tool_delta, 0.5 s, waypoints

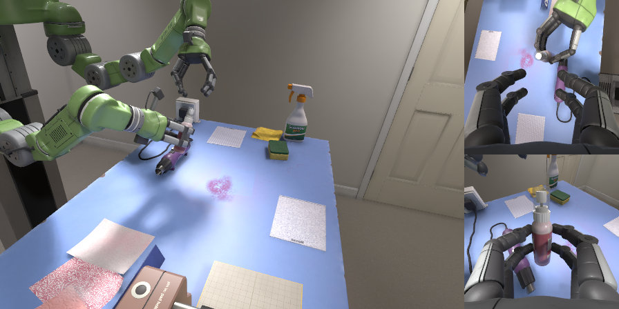R -115 325 692, 62 47 63, 71 0 -70, 25, tips 18 -20 145, 18 21 146, -18 21 146, -18 -20 146. L -95 227 780, 5 84 -54, -98 14 14, 50, tips 18 33 147, 18 -33 146, -18 -33 146, -18 33 146. Camera 465, 3 48 87, 100 -7 0

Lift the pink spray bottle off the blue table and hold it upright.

R523473540515537495485t500538477i500448463m500448462r500551463 L500500498494505483499t500500500i500500500m500500500r500500499
